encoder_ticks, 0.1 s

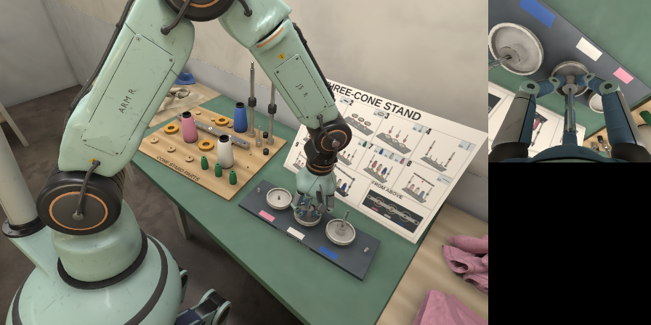R joints 42 24 114 12 35 -140, 308 -299 834, 0 0 -100, 3 100 0, 21, tips 0 -17 147, 16 9 147, -17 10 148. Torso joints 210. Base. Camera -157 -409 1397, 62 42 -66, 55 -84 -1
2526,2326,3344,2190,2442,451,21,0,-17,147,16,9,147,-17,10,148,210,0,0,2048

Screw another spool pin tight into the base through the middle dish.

2523,2326,3346,2184,2439,750,4,0,-7,142,3,2,140,-2,1,140,210,0,0,2048
